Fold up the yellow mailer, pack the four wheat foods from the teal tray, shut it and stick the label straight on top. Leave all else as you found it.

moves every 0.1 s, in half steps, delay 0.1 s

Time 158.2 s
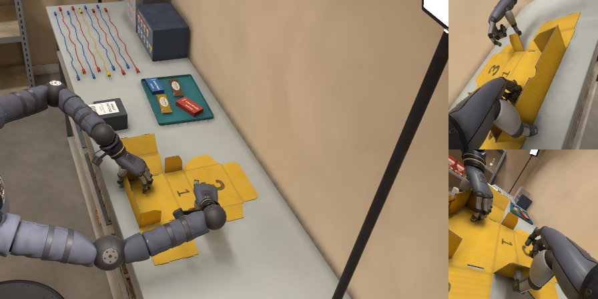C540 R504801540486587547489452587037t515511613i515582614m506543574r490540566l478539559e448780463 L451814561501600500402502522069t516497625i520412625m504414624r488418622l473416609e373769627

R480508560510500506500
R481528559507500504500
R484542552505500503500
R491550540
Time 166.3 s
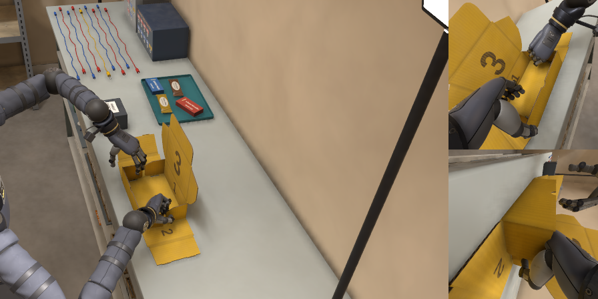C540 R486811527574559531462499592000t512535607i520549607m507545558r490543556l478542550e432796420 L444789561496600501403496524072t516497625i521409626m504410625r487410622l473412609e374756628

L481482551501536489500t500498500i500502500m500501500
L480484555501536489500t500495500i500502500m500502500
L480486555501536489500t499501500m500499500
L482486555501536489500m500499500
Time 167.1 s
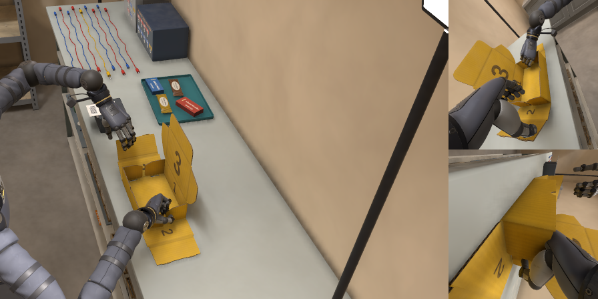C540 R486811528574559531462500592000t512535607i520549607m507545558r490543556l478542550e432795420 L434780583514599501429510570070t515496625i521410626m504410625r487410622l473412609e349757639

L498506565498534486500
L503512570496532480500
L511522576495528476500
L519532580493526475500
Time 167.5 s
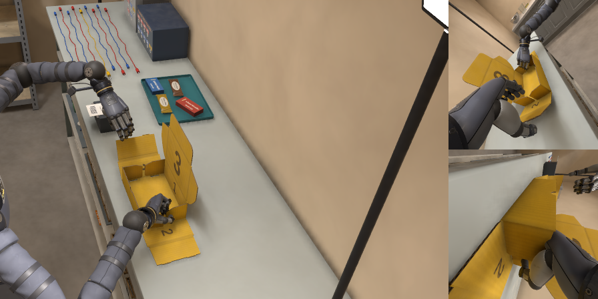C540 R486811527574559531462500592000t512535607i520549607m507545558r490543556l478542550e432795420 L434781598529596493453521586070t515496625i521410626m504410625r487410622l473412609e339762641

L523538581493528475500
L525540580493526475500
L524538570494522479500
L522532554495518483500
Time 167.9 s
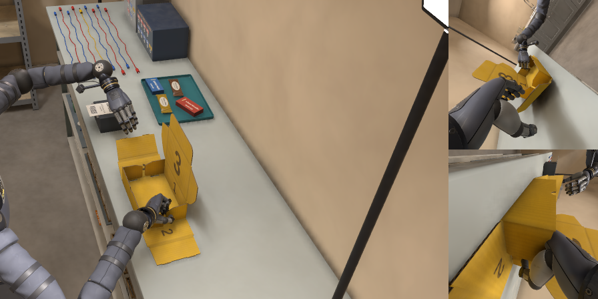C540 R486811528574559531462500592000t512535607i520549607m507545558r490543556l478542550e432795420 L438788614543588480474533591070t515496625i521410626m504410625r487410622l473412609e339769640

L514520529499512490500
L509508510
hold
hold
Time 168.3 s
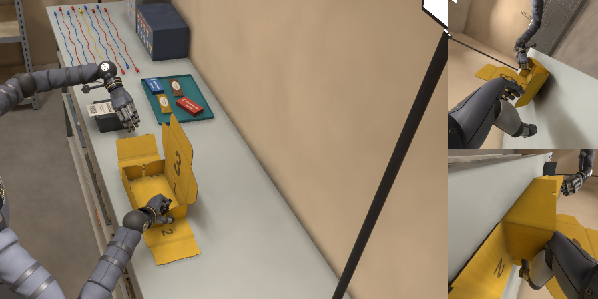C540 R486811527574559531462500592000t512535607i520549607m507545558r490543556l478542550e432795420 L439790617546586477480535592070t515496625i521410626m504410625r487410622l473412609e341771639

hold
hold
hold
L509504502
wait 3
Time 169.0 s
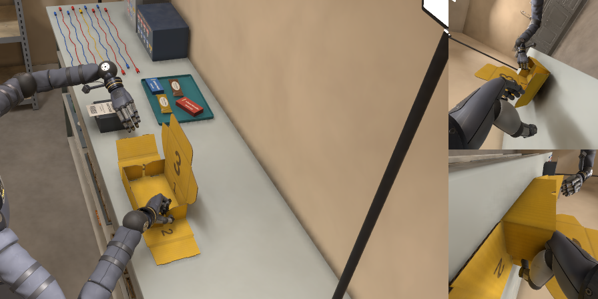C540 R486811528574559531462500592000t512535607i520549607m507545558r490543556l478542550e432795420 L439790617546586478480534592070t515496625i521410626m504410625r487410622l473412609e341771639

L517516508492500494500e504504499
L527532513487502489500
L531548508488502489500
L533552493491500490500
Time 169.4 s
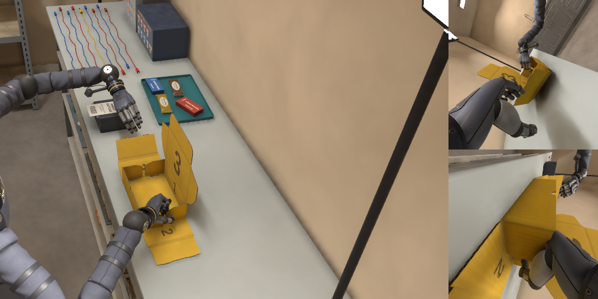C540 R486811528574559531462500592000t512535607i520549607m507545558r490543556l478542550e432795420 L443795618551581472483542589070t515496625i521410626m504410625r487410622l473412609e343774638

L534536472490502493500
L534514453488504495500
L535494447486508494500
L536490444481510493500m500501500
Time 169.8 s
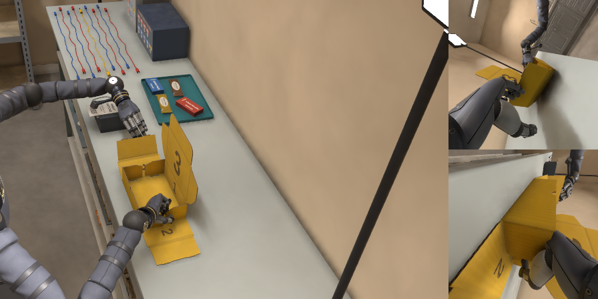C540 R486811528574559531462500592000t512535607i520549607m507545559r490543556l478542550e432795420 L449797610555575463489551585070t515496625i521410626m503410625r487410622l473412609e347780636

L537490442481510493500e535518484
L537492440481510493500e534518482
L537496442481510493500e536518479
L536502442484508494500e537526475
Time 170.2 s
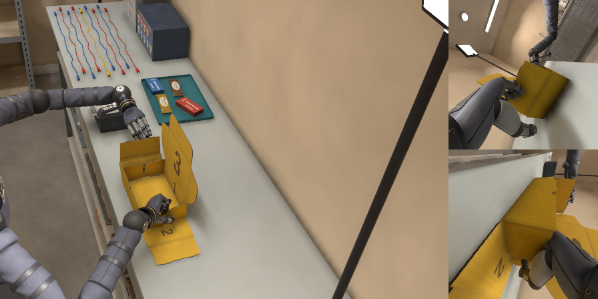C540 R486811527574559531462500592000t512535607i520549607m507545558r490543556l478542550e432795420 L455794597556565448498563578070t515496625i521410626m504411625r487410622l473412609e355784631

L534508445486508494500e534538467
L533514449486506496500e534540465
L531520454489506497500i501500499e529530469
L527524457491504496500e524522475
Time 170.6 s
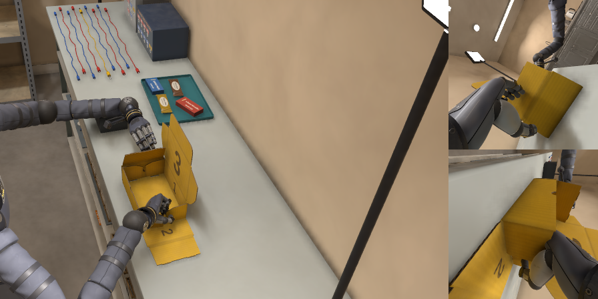C540 R486811528574559531462500592000t512535607i520549607m507545558r490543556l478542550e432795420 L461796585555557439505570571070t515496625i521411626m504411625r487410622l473412609e362791625

L526524461493504496500
L523522464493502498500
L518516476
L510510493500500500500
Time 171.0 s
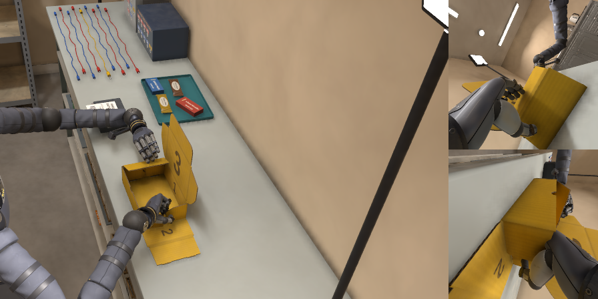C540 R486811527574559531462500592000t512535607i520549607m507545558r490543556l478542550e432795420 L464799578555553436508574567070t515496625i521410625m504411625r487410622l473412609e366795620

Li500500501
hold
Li501501501
L508506500502500501500t500498499i500504500m500502500r500503500l499499500
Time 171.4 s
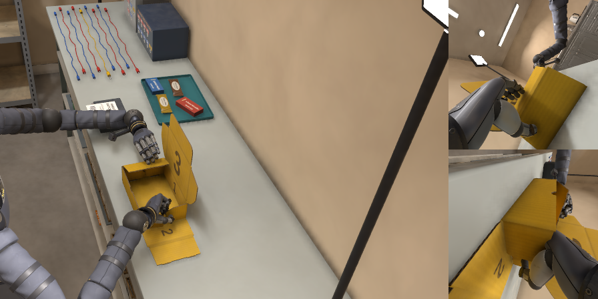C540 R486811528574559531462500592000t512535607i520549607m507545558r490543556l478542550e432795420 L464799578555553436508573567070t515496625i521410625m504411625r487410622l473412609e366795620

L510508499510496506500t500498500i500502500m500501500
L512510499519490509500t501490500i500506500m500504500r500504500l499501500
L514512498524488512500t501481499i500512500m500507499
L513512496524488512500t501481498i500513500m500507499r500504500l500503500
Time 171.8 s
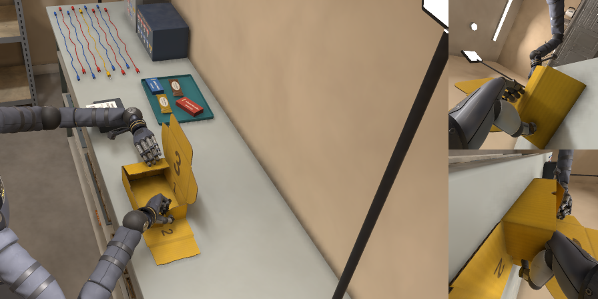C540 R486811527574559531462500592000t512535607i520549607m507545559r490543556l478542550e432795420 L464799578556561443503567574062t515490625i521411625m504414625r488413622l472413610e365793622

L513514494526486509500t500493499i500508500m500503500r500505500l500504500
L511512495527486509500t500497500i500506500m500503501r500509500l500508500
L511512495529486508500t500499500e496462522
L513514494529486508500t500497500i500506500m500504500r500507500l500506499
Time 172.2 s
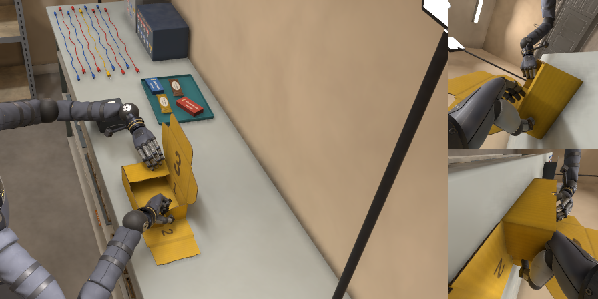C540 R486811528574559531462500592000t512535607i520549607m507545559r490543556l478542550e432795420 L465801577556574462491551585049t515483624i521418625m504420625r488421622l472420610e363788626

L512516497529484506500t500496500m500504500r500505500l500504499
L510516499528484504500t500495500i500505500l500503500
L510514499528486504500t501495500i500505500m500503500r500503500l500503500
L511512501526488503500t501495500i500505500m500503500r500503500l500503500
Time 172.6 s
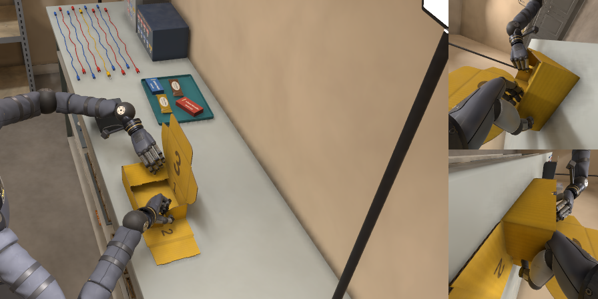C540 R486811528574559531462500592000t512535607i520549607m507545558r490543556l478542550e432795420 L466804577556582488478529593041t515479624i521422625m504425625r488427622l472426609e363778630

L509510502515492502500t501495499i500506499m500504499r500503500l500503500
L507508502506496500500t500495499i500506499r500503500l500503500
Lm500503500r500503500l500503500
hold
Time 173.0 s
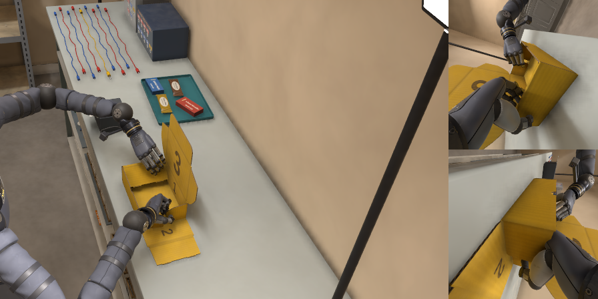C540 R486811527574559531462500592000t512535607i520549607m507545558r490543556l478542550e432795420 L467805578556583496474522594035t515477624i521425625m504429624r488431622l472429609e363775631

Li500505500
L507510502508496500500t500495500i500506500
L507512502518490497500t500493499i500507499m500502500r500501500l500501500
L507512502522488496500t501493499i499508499r500502500l500502500
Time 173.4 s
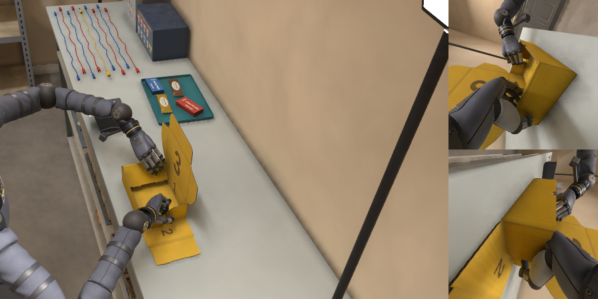C540 R486811527574559531462500592000t512535607i520549607m507545559r490543556l478542550e432795420 L467805578557582503471516594032t515475624i521426625m504430625r488433622l472431609e363773631

L507512504521488494500t501492499i499509499m500503500r500502500e500476506
L506512507519490493500t501491498m500503499r500502500l500502500
L504510507514494492500t501491498i500509499m500503499r500502500l500502500
L504512507510496493500t501491498i500509498m500504499r500503500l500503500
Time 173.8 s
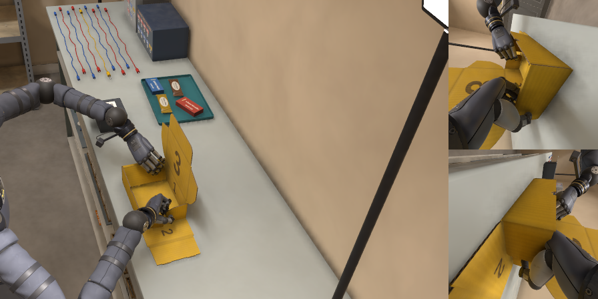C540 R486811527574559531462500592000t512535607i520549607m507545558r490543556l478542550e432795420 L466806579561577518465506594022t515470623i521430625m504434624r488435622l472433609e363770633

L504512507507496494500i500509498
L504514507t501495499m500502500
L504518507t502497499i500505499
L504524507500500500500t502496499i500506499
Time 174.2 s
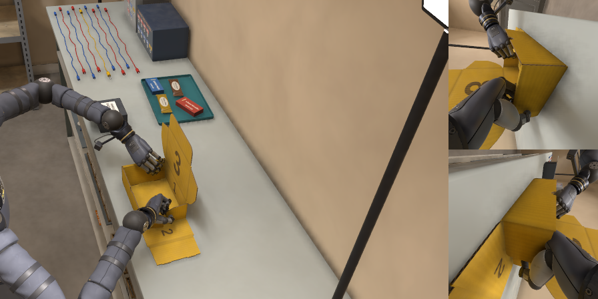C540 R486811527574559531462500592000t512535607i520549607m507545559r490543556l478542550e432795420 L466807580564574521464504593017t515467622i521433625m504436624r488437622l472435609e361771633

L504530507t502494499i500507499m500502500
L505536509t502493498i500508498m500503499
L505540509i500509498
L505540509
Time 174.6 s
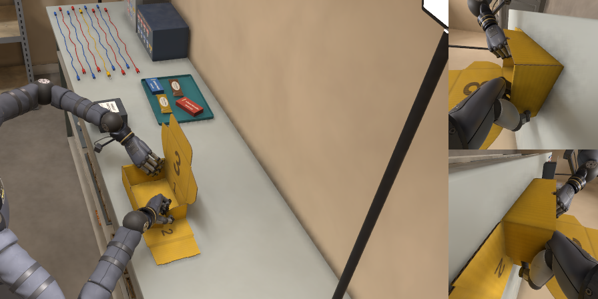C540 R486811527574559531462499592000t512535607i520549607m507545559r490543556l478542550e432795420 L466808580565573521464505593018t515467623i521432625m504435624r488437622l472435609e361772633

L505540509t502491497i500509498m501503499
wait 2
Lr500503499
hold
Rt506515491i502490492m500500502 Lt503488496i500511497m500505499
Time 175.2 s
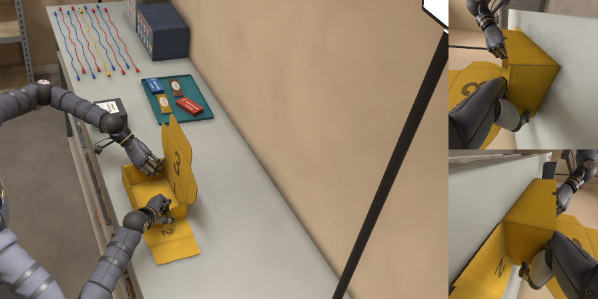C540 R486811527574560531462499592000t512535607i520549607m507545559r490543556l478542550e432795420 L466810580566573521464506593019t513467622i520431625m504434624r487438622l472435609e361773633

R509526504t502505498i501496498m500500501 L505528509t504479492i500516496m500507498r500504499
R511518503t500499500i500501500 L505522509t504478492
R514510504t500498500i499502501 L505516509i501517496
R514502504t501497500i499504501m500500501 L505510509r501502499
R512496505t500495501i499505501 L504510507
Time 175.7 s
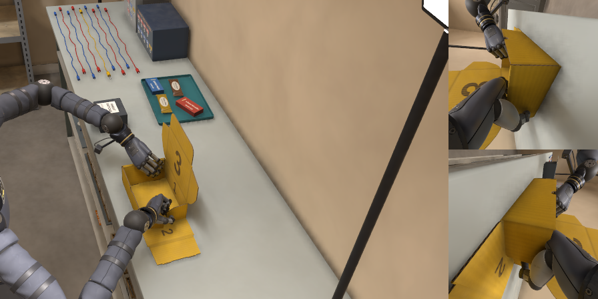C540 R487811527573561530462500592000t511534608i520550607m507545559r490543556l478542550e433795420 L466809580565573521464505593017t514466622i520432625m504435624r487439621l472435609e360773633

R507494504t502490499i498515500m500498507r500498504l500498504 L502510506
R503494503t503485500i498519500m500496508r500499504l500499503 Lr500503499
R502498501t501484507i496526505m499499509r500498507l501498505
Rt501487507m499500506l501499502
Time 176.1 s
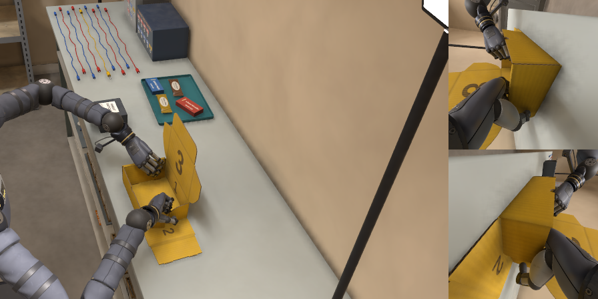C540 R488810528574560531462500592020t514520608i517567608m507542566r490541559l478541553e433794421 L467809580564574521464505593017t515466622i521432625m504435624r488439621l472435609e360772633

Rt500494503m499501506r500500503l500500502
Rt501498499i500503501m500501505r500500502l500500502
Rr500500502
Rt501500499r500500502l500500502
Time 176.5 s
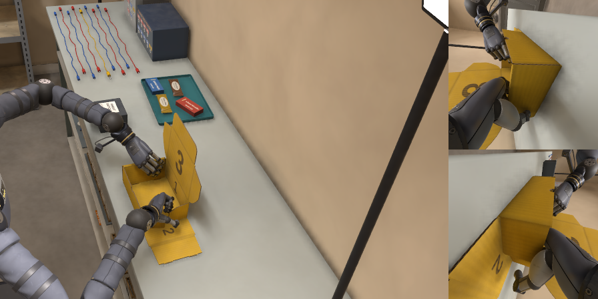C540 R488810528574560531462500592036t514511613i515582613m506543573r490541564l478540556e433794421 L467809581564574521464505593017t515466622i521432625m504435624r488439621l472435609e360772633

Rt501500500r500500502l500500502
R498500501
R496500501
hold
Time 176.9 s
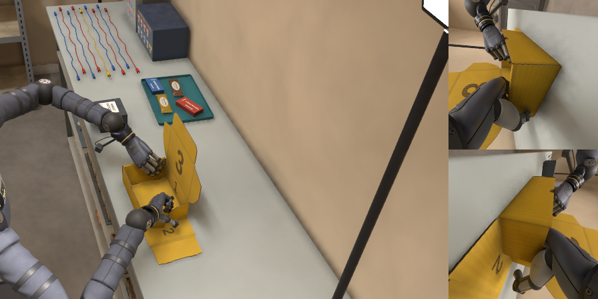C540 R488809528574560531462500592037t515511612i515582614m506544574r490541566l478540559e433794420 L467809580564574521464505593017t515466622i521432625m504435624r488439621l472435609e360772633

R501500502l501499501
hold
hold
L501520504t502478491i499516495
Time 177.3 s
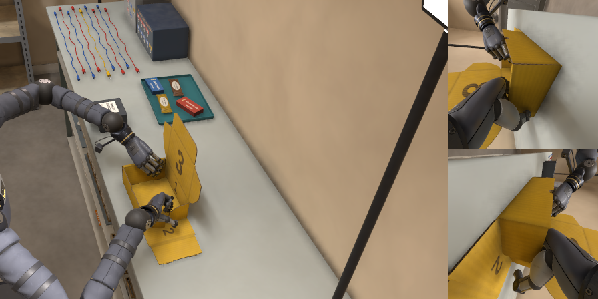C540 R488809528574560531462500592037t515511612i515582614m506544574r490540566l479539560e433794420 L467809580564574521464505593017t515466622i521432625m504435624r488439621l472435609e360772633

L501526504
L501520504
L501512504
L503510503
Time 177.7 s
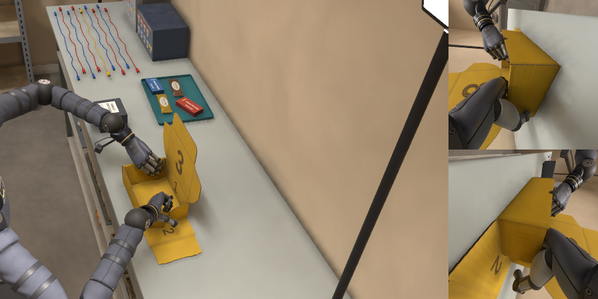C540 R487809528574560531462500592037t515511612i515582614m506544574r490540566l479539560e433794420 L466809580564574521464505593017t514466622i520432625m504435624r487439621l472435609e360772633

hold
L501512504
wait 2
L501508504
L501504504
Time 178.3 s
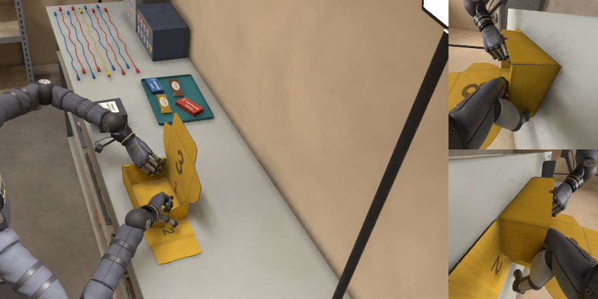C540 R487809528574560531462500592037t515511612i515582614m506544574r490540566l479539560e433794420 L467809581564574521464505593017t514466622i520432625m504435624r487439621l472435609e360772633

L501502504
L501498504
hold
L502498499t501479492i500516496m501508499r500502500l500503500
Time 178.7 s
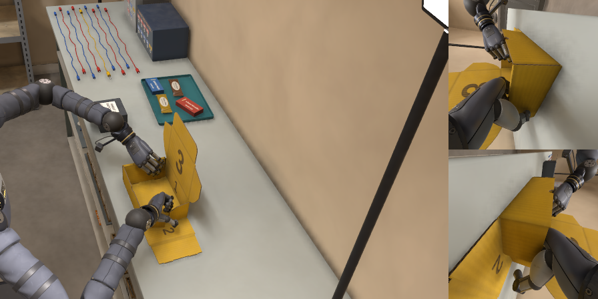C540 R488809528574560531462500592037t515511612i515582614m506544574r490540566l479539560e433794420 L467809581563574521464504593017t514466622i520433625m504435624r487439621l472435609e360772633

Lt500484495i500513497m501506499r500501500
hold
L500498500t501480492i500514496r500502500
Lt501477491i500515496m500506498
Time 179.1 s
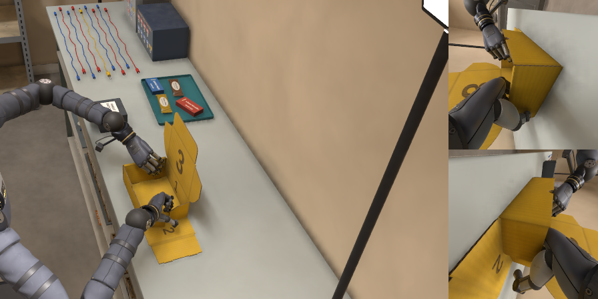C540 R488809528574560531462500592037t515511612i515582614m506544574r490540566l479539560e433794420 L467809581563574521464504593017t514467623i520434625m505436625r487440622l472438609e361772633

Lt502474489i500516495m500507497
Lr501503499
Lt502473488i500518494m500509497l501502500
hold
L498500499t500480492i500514496m500507498r500502500
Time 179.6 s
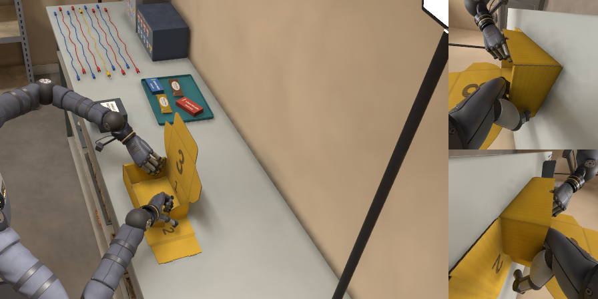C540 R488809528574560531462500592037t515511612i515582614m506544574r490540566l479539560e433794420 L467809581564574521464504593016t514466623i521434625m504437625r488440622l472439609e361772633

L495498497
L493498498
L496498499t500477491i499515496r500503499
Lt501475489i499516495m500508497
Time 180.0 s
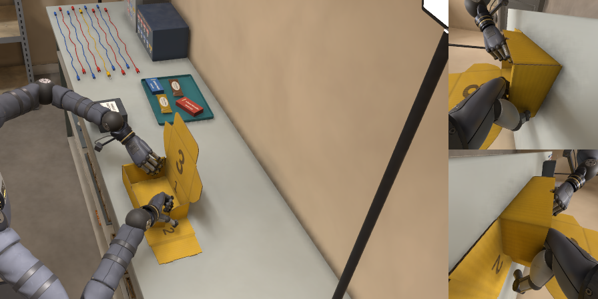C540 R488809528574560531462500592037t515511612i515582614m506544574r490540566l479539560e433794420 L466808581564574521464504593015t514466623i521435625m504437625r488440622l473440609e360772633

Lt501473488i500517494r500504499
Lt500479492i500513496m501506498r500502499
Lt500482493i500512496
hold
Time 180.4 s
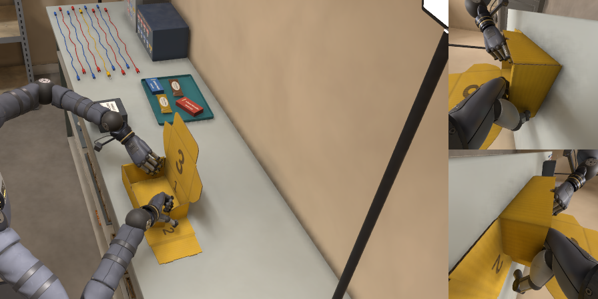C540 R488809528574560531462500592037t515511612i515582614m506544574r490540566l479539560e433794420 L466808581564574521464504593015t514466623i520435625m505438625r487441622l473440609e360772633

Lt500480492
L500498500t500477491i500514496m500506498
Lt501474489i500515495m500507497
Lt501473488i500516495m500508497
Lr501503499
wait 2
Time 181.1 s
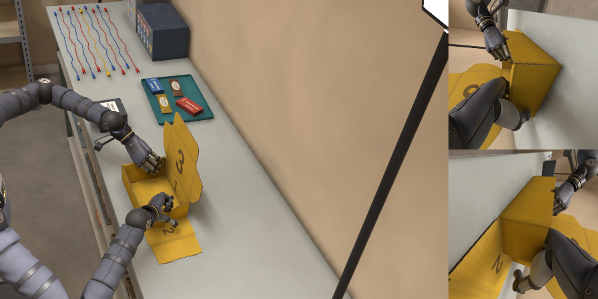C540 R488809528574560531462500592037t515511612i515582614m506544574r490540566l479539560e433794420 L466808581564574521464504593014t514466623i521435625m504438625r488440622l473440609e360772633

hold
hold
hold
L498502499499498504500t500477490i499514495m500507497r500502500
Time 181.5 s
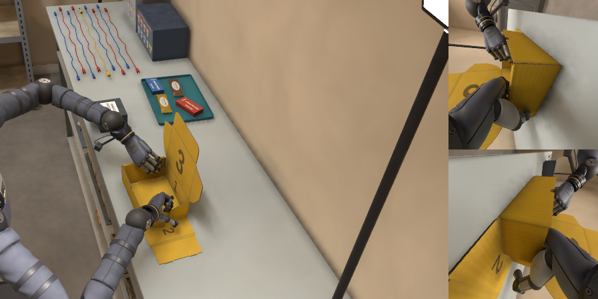C540 R488809528574560531462500592037t515511612i515582614m506544574r490540566l479539560e433794420 L466808581564574521464504593014t514466623i521436625m504438625r488440622l473440609e360772633

L497504497496498509500t500489496i500507498m500503499r500501500
L497508497493498519500t500501500i500499500m500499500r500499500
L497510497489498526500t500502500i500498500m500498500r500498500l500498500e523486492
L496514495486500533500t500502500i500497500m500497500r500497500l500496500e524484491
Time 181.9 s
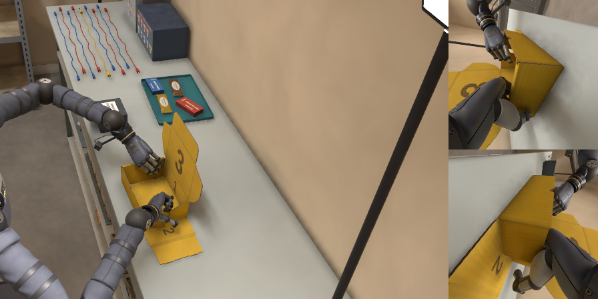C540 R488809528574560531462500592037t515511612i515582614m506544574r490540566l479539560e433794420 L465809580556581519462505592017t514468623i521435625m504437625r488440622l473440609e363770632

L495518495485500535500t501502500i500497500m500497500r500497500l500496500
L495514497486500533500
L496510499487500529500t501498501i500503500m500501500r500501499
L496506501492500517500t501489498i500508498m500504499
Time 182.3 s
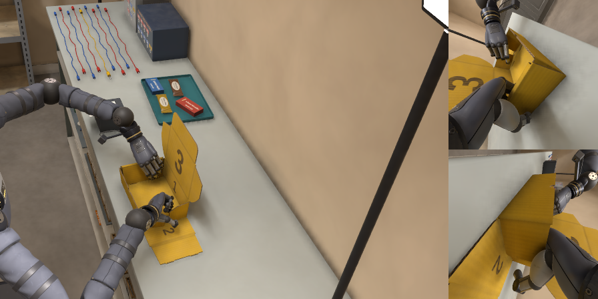C540 R488809528574560531462500592037t515511612i515582614m506544574r490540566l479539560e433794420 L463813579535593510461505592024t514471623i521431625m504433625r488436622l473436609e368769630

L497502503t502481495i500511497m500506498r500503499l500501500
Lt503478493i500512497m500506498
L497500505500500500500t503477491i499513496m500507497r500503499
L499498502t502482493i499510497m500506498
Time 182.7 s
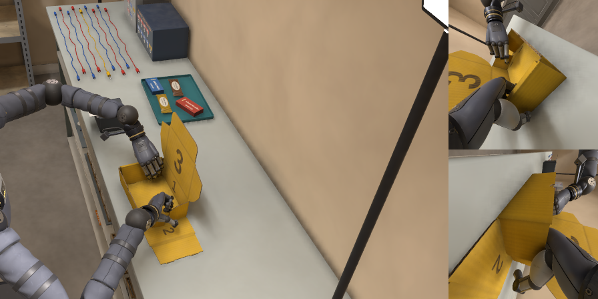C540 R488809528574560531462500592037t515511612i515582614m506544574r490540566l479539560e433794420 L463813579530595508461505592017t515467624i521434625m504435625r488437621l473437609e369769629

L501496502t501484494
L500494500t502482493i500511497
L500494500t501485495i500510498
Lt501484494i500511497m500506498l500501500
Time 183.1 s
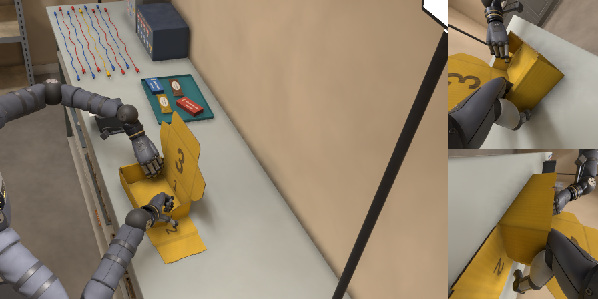C540 R488809528574560531462500592037t515511612i515582614m506544574r490540566l479539560e433794420 L462812580530595508461505592015t515465623i521435625m504436624r487438621l473437609e368769630

hold
hold
hold
L500498500
